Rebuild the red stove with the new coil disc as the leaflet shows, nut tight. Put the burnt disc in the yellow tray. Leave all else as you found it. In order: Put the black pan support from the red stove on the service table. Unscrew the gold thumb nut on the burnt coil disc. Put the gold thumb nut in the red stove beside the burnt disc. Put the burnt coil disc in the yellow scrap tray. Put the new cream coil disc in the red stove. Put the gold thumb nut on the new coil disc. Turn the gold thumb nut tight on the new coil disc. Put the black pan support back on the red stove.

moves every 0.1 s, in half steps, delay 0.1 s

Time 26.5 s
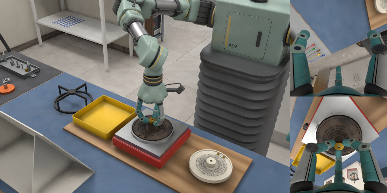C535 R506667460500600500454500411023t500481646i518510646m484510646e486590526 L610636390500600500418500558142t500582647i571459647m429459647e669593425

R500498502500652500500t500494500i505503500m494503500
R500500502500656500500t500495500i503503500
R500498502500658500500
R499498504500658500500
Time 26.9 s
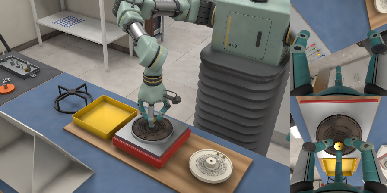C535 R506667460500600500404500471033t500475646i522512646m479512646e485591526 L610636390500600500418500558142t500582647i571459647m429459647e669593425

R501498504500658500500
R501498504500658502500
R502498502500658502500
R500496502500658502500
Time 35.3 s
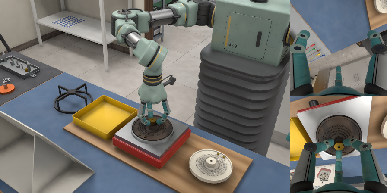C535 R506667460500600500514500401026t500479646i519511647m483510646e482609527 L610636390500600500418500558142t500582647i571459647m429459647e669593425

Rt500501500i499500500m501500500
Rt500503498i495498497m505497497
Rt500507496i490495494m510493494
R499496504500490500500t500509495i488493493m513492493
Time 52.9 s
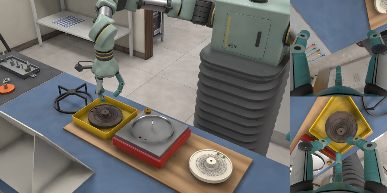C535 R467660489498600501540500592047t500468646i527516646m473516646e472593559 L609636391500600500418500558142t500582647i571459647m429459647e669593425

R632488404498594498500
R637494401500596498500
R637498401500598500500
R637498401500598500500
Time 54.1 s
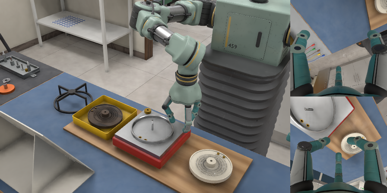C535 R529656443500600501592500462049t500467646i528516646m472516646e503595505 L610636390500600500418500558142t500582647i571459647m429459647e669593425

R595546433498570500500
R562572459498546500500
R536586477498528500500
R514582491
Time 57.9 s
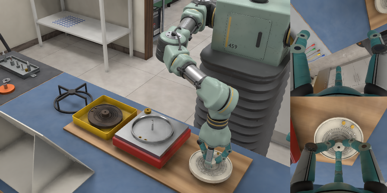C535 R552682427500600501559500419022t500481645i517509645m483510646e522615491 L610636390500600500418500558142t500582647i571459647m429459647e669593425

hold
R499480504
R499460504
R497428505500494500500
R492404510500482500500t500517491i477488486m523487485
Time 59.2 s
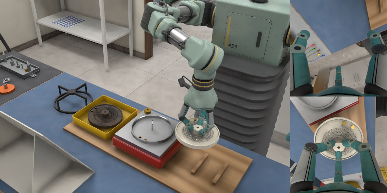C535 R538655436500600500599500514022t500482645i517509645m483509646e510593500 L610636390500600500418500558142t500582647i571459647m429459647e669593425

R433474553500360500500
R430484556500360500500
R428492556500360500500
R428494558502360498500
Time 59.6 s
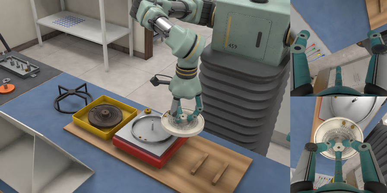C535 R527651445500600500559500580022t500482645i517509645m483509646e501588509 L610636390500600500418500558142t500582647i571459647m429459647e669593425

R428494558500360500500
R428494558500362500500
R428496556500364500500
R433500553500370500500
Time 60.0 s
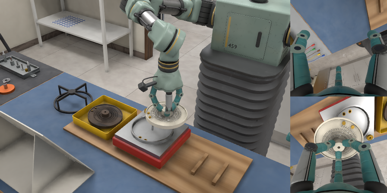C535 R517651452500600500494500600022t500482645i517509645m483509646e493585519 L610636390500600500418500558142t500582647i571459647m429459647e669593425

R445514543500394500500
R462528533500424500500
R479540520500458500500
R490538510500480500500
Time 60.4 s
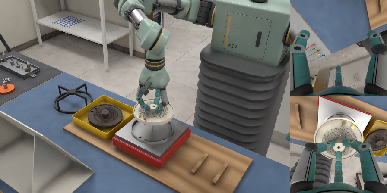C535 R507654460500600500433500574022t500482645i517509645m483509646e487585527 L610636390500600500418500558142t500582647i571459647m429459647e669593425

R497524505
R499510504
R501500504500500500500
hold
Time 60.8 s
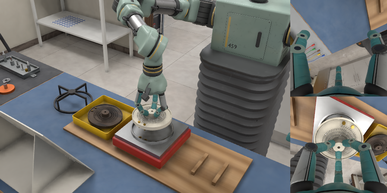C535 R506659460500600500429500570022t500482645i517509645m483509646e486588527 L610636390500600500418500558142t500582647i571459647m429459647e669593425

Rt500522487i470485479m531483477
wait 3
R502496502
hold
R502498502
hold
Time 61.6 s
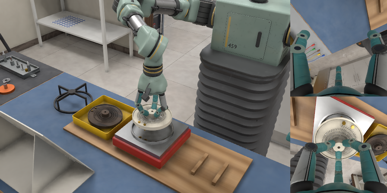C535 R506659460500600500429500570022t500482645i517509645m483510646e486588527 L610636390500600500418500558142t500582647i571459647m429459647e669593425

hold
hold
hold
R500496500502498500500
hold
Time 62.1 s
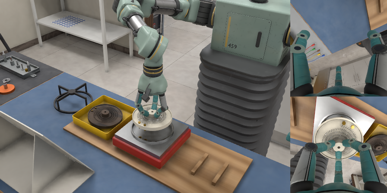C535 R506660460500600500429500570022t500482645i517509645m483510646e486589527 L610636390500600500418500558142t500582647i571459647m429459647e669593425

R500500500
R502504502
R502510502
R502510502
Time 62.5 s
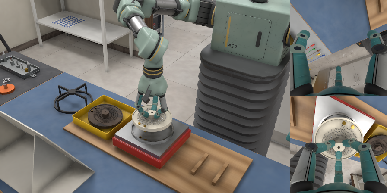C535 R506660460500600501428499570022t500482645i517509645m483510646e486589526 L610636390500600500418500558142t500582647i571459647m429459647e669593425

R502510502
R501510504
R501510504
R499510504
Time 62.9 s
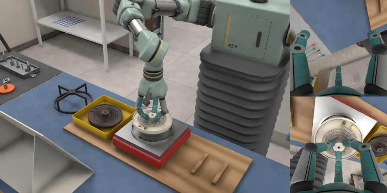C535 R506663460500600501428499570022t500482645i517509645m483510646e486590526 L610636390500600500418500558142t500582647i571459647m429459647e669593425

R499508504
R499508504
R500508502
R502510502
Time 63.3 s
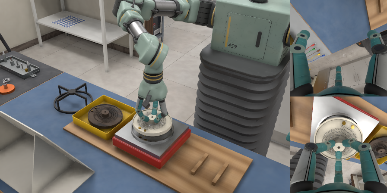C535 R506665460500600501428499570022t500482645i517509645m483510646e486592526 L610636390500600500418500558142t500582647i571459647m429459647e669593425

R502510502
R501510504t500521488i470486478
R501510504
R499510504
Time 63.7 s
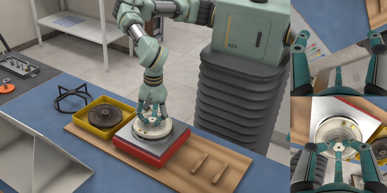C535 R506667460500600501428499570022t500482645i516510645m483510646e486593525 L610636390500600500418500558142t500582647i571459647m429459647e669593425

R499510504
R500508502
R502508502
R502508502
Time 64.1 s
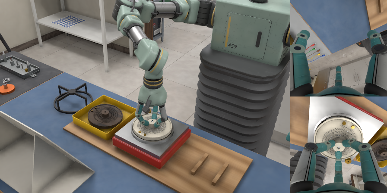C535 R506670460500600501428499570022t500482645i516509645m483509646e485594525 L610636390500600500418500558142t500582647i571459647m429459647e669593425

R501510504
R499512504
hold
Ri471486480m532483476
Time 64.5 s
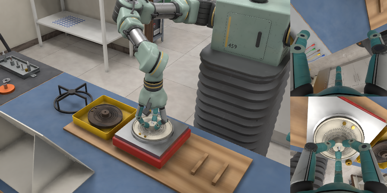C535 R506672460500600501428499570022t500482645i516510645m483509646e485596525 L610636390500600500418500558142t500582647i571459647m429459647e669593425

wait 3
Rt500511495i484492492m518491490
R499496504t500500501i499500500m501500500
R499484504t500499500i501501500m499501500
R499466504t500498500i502501500m498501500
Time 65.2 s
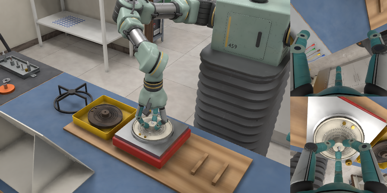C535 R506672460500600501428499570024t500480646i517510646m482510646e485596525 L610636390500600500418500558142t500582647i571459647m429459647e669593425

R499442506t500497499i502502499m498501499
R499426512498496500500t500493500i506503500m494504500
R496438536498484500500t500493501i506504501
R492462564498472500500t500494501i506503501
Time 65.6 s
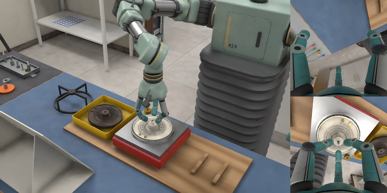C535 R506663460500600501428499569034t500475645i521512645m478512646e485592526 L610636390500600500418500558142t500582647i571459647m429459647e669593425

R486486591500458500500
R482502607500452500500
R485518605500452498500t500499500
R487530594500458498500
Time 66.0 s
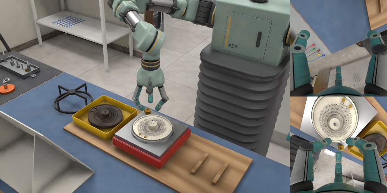C535 R504661474500600500414500551042t500471646i525515646m475514646e480588537 L610636390500600500418500558142t500582647i571459647m429459647e669593425

R492540564500472498500
R496540536500484500500
R499530512
hold
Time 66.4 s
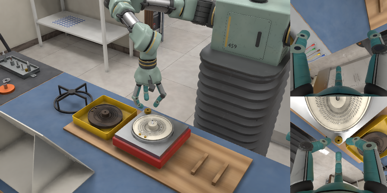C535 R502667484500600500407500537043t500470646i525515646m475514646e475591547 L609636391500600500418500558142t500582647i571459647m429459647e669593425

hold
hold
hold
R502510502
R502522502
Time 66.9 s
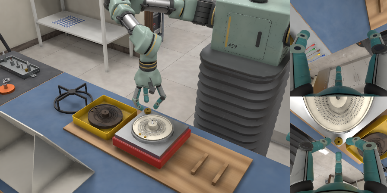C535 R502669484500600500407500536043t500470646i525515646m475514646e475592547 L610636390500600500418500558142t500582647i571459647m429459647e669593425

R502534502
R502534502500502500500t500503500i497498500m503498500
R502524502t500511500i491495500m510495500
R502512502m510495500
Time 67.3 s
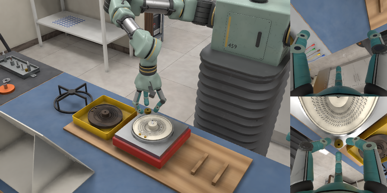C535 R503672484500600500407500536043t500471646i525515646m475514646e475595546 L610636390500600500418500558142t500582647i571459647m429459647e669593425

Rt500505500i496498500m504498500
R502500502t500506498i492495497m508495497
Rt500513494i483490491m517490490
Rt500521489i474485483m526485482
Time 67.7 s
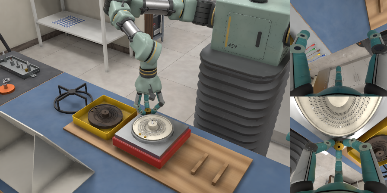C535 R503675484500600500407500537024t500480646i517510646m483510646e475596546 L610636390500600500418500558142t500582647i571459647m429459647e669593425

Rt500521489i474485483m526485482
hold
R500490502i475486483m525486483
R500478502
